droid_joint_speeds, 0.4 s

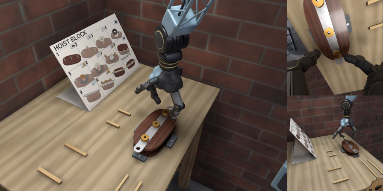R joints -38 36 -29 122 36 30 -13, 587 132 103, 1 1 -100, 100 -8 1, 61, tips 0 -51 176, 30 124 157, 0 33 161, -30 119 162. Torso joints 621. Camera 160 645 688, 56 -54 -63, -68 -73 2

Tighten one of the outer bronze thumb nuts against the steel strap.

[0.22, 0.00, 0.19, -0.01, -0.16, -0.07, -0.60, 0.75, 0.000, 0.035, -0.041, 0.000, 0.000, 0.000, 0.000, -0.006, 0.001, 0.000, 0.000, 0.000, -0.003]
